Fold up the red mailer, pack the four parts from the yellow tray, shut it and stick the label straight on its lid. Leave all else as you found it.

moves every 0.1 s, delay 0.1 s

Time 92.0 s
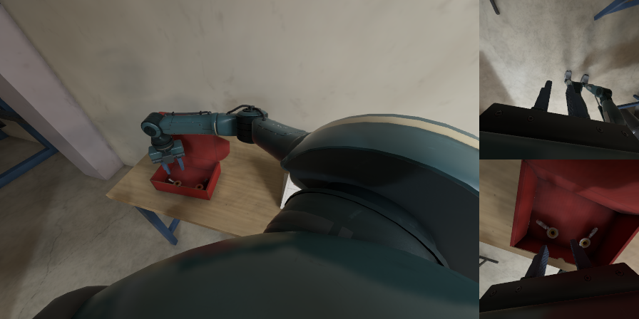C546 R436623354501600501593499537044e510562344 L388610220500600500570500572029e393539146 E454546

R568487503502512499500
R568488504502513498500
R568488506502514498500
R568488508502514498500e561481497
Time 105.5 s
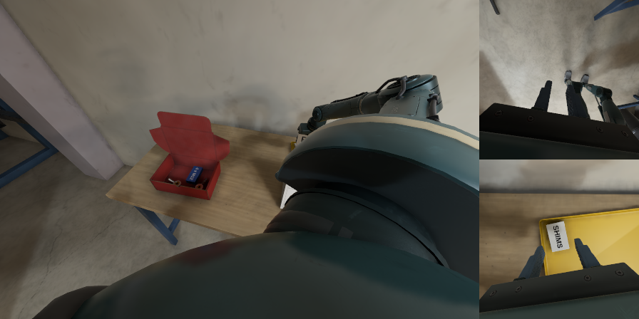C546 R581638409500595531600500499059e588541331 L388610220500600500570500572029e393539146 E454546

R498520502
R499519504
R500517504
R500512504
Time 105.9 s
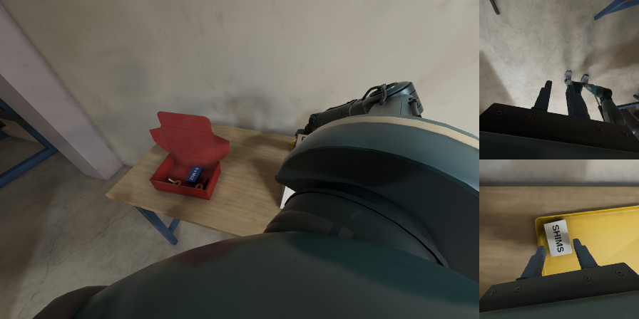C546 R580645409500595531600500499054e585544334 L388610220500600500570500572029e393539146 E454546

R500508503
R500504501
hold
R500500500
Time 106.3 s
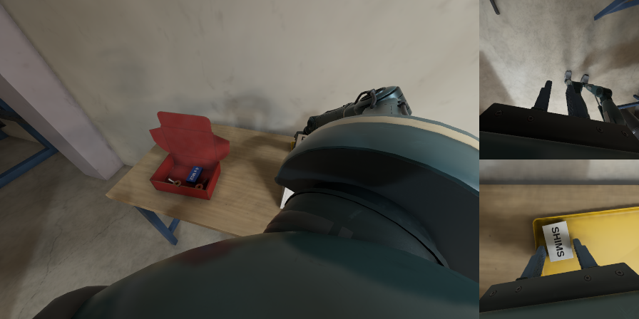C546 R580648410500595531600500499054e582547335 L388610220500600500570500572029e393539146 E454546

R500500501500500500495
hold
R500500500500500500495
R500500499500500500495
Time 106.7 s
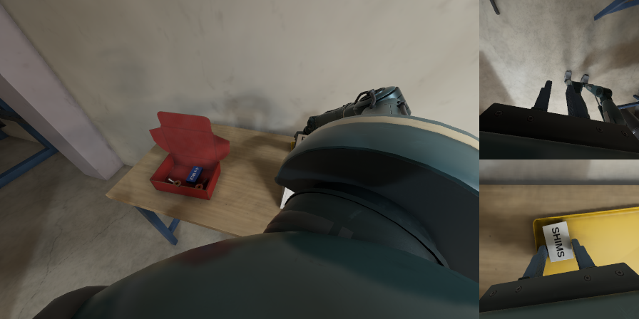C546 R580648411500595531600500499047e582548336 L388610220500600500570500572029e393539146 E454546

R500500500500500500495
R500500500500500500495
hold
R500500500500500500495
R500500500500500500504
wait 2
R500491500
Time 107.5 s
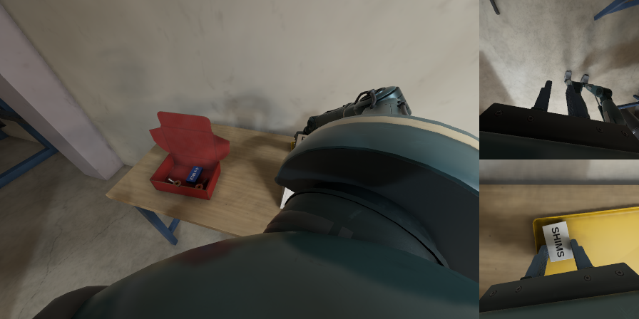C546 R580648411500595531600500499044e582548336 L388610220500600500570500572029e393539146 E454546

R500480500
R500462500
R499448498
R492440495
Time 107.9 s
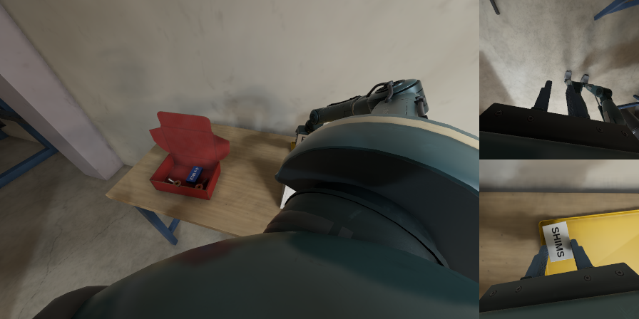C546 R580637410500595531600500499044e586543333 L388610220500600500570500572029e393539146 E454546

R481441490
R468449484500501500500
R457458478e513490484
R451464475
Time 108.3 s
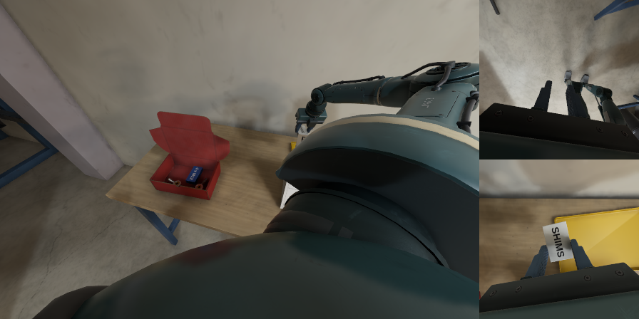C546 R570613405501595531600500498044e595532324 L388610220500600500570500572029e393539146 E454546

R449467474500501501500
R449469473
R448469473499501500500
R447470473499501500500
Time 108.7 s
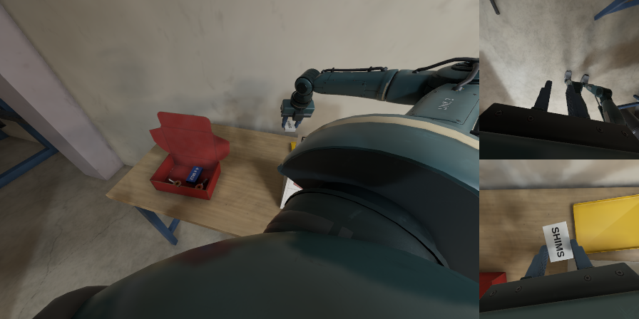C546 R549599394501595532600500497044e597531321 L388610220500600500570500572029e393539146 E454546

R447473472499501501500
R446476471500501501500
R446478470500502500500
R444481469
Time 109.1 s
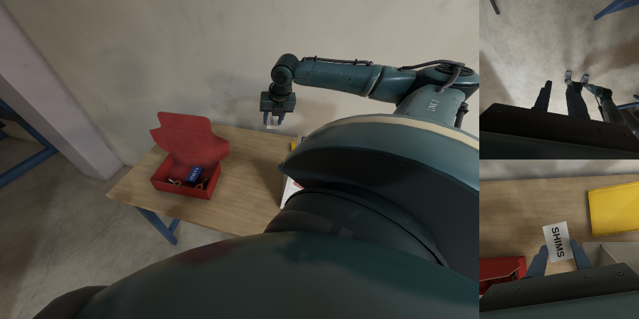C546 R527587381502595532600500495044e593534326 L388610220500600500570500572029e393539146 E454546

R444484468499502501500
R444492468499502501500
R443500469499502500500e451518531
R443511470500502500500
